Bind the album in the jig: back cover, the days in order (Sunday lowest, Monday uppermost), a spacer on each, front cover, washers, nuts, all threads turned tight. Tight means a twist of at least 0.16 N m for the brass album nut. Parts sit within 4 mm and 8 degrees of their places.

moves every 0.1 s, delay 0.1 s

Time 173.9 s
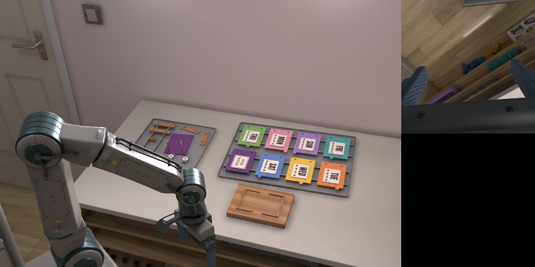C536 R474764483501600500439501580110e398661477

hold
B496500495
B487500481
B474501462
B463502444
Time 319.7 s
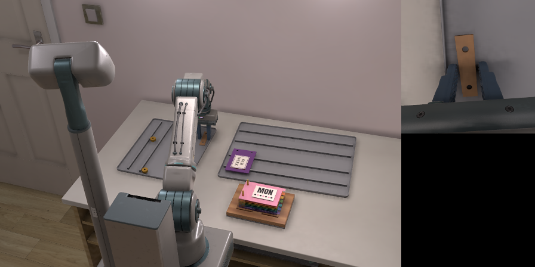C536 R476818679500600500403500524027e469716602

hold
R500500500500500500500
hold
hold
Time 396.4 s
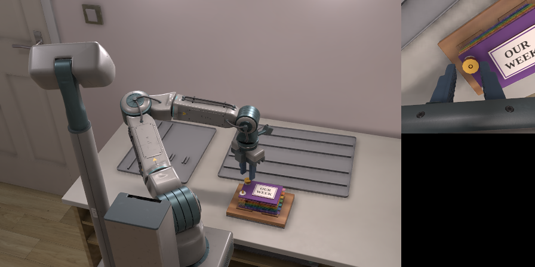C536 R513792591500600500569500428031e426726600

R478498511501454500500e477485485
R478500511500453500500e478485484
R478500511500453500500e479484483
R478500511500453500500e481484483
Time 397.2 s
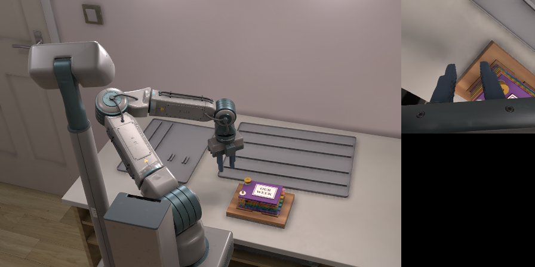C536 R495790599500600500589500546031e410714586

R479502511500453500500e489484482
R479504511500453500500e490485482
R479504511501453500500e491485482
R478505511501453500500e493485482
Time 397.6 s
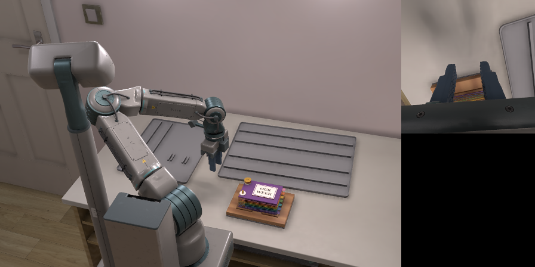C536 R486791603500600500543500590031e405708578

R478505511501453500500e495485483
R478505511500453500500e496485483
R478505511500453500500e498486485
R478505511500454500500e499486485
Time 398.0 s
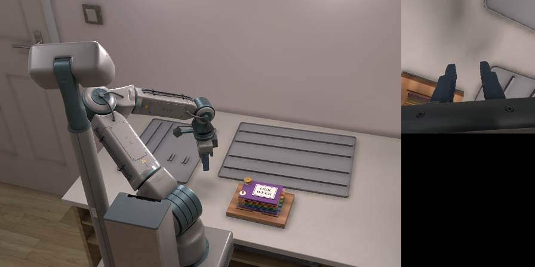C536 R477793607500600500479500598031e403702571

R479505511501454501500e501486487
R479505511501453501500e502487488
R479506511501453500500
R478506511500453500500
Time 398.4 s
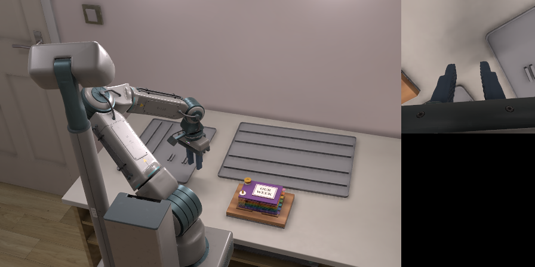C536 R469795610500600500429500571031e404696566

R478505511500453500500e505488491
R479505511501453500500e505490493
R478505511501453500500e506491493
R478506510500453500500e507491495
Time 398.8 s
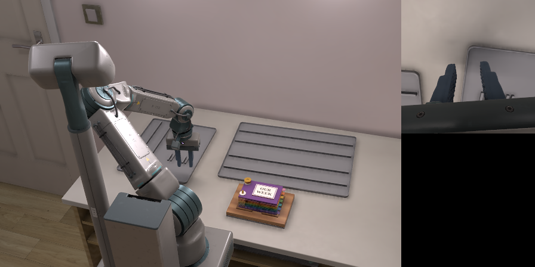C536 R459798615500600500400500505031e406692562

R479505511500453500500e508492496
R479505512501454500500e508492498
R479505511501454501500e508493498
R478505511500453501500e508495500
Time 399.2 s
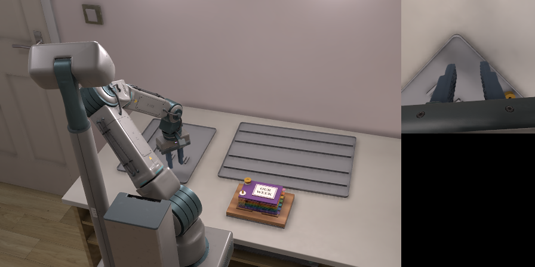C536 R450800618501600500418500443031e409688561

R479506511500453500500e508496501
R478505512501453500500e508496502
R479505511501453500500e508497503
R478505511500453501500e508498504
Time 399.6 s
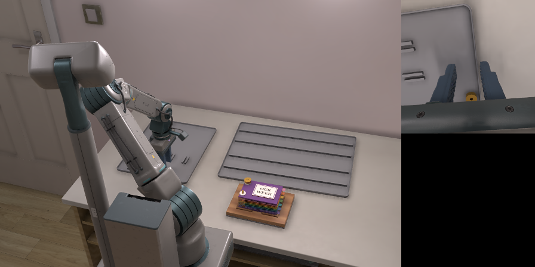C536 R441802622501600500470500405031e412687561

R479505511500454501500e507499505
R479505511501454500500e507500505
R479506511501453500500e506501506
R479508511500453500500e506503508
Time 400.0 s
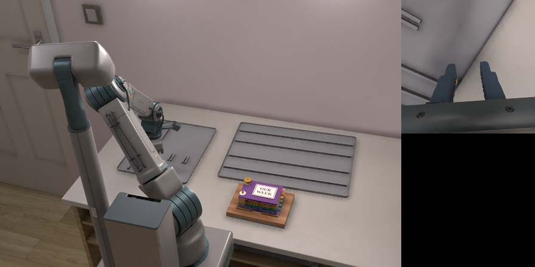C536 R432804626500600500534500406031e415686563

R479510511500455501500e505505510
R482511509500461501500e507504511
R486510507501468500500e512502511
R490508506501477500500e516499510
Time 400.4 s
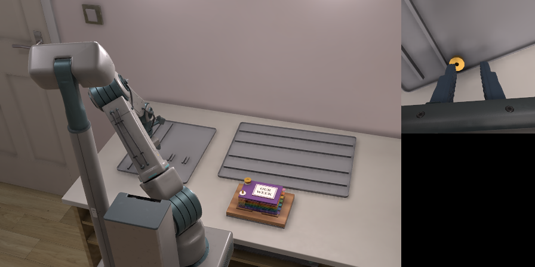C536 R423808630500600500582500443031e416688567

R493505504500486500500e515499508
R497502502500493501500e509499504
hold
hold
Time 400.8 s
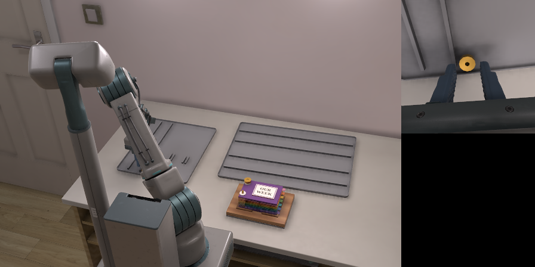C536 R420811632500600500593500464031e421688570

hold
hold
R500505500
R500510500e503504507
R500512500e505504508
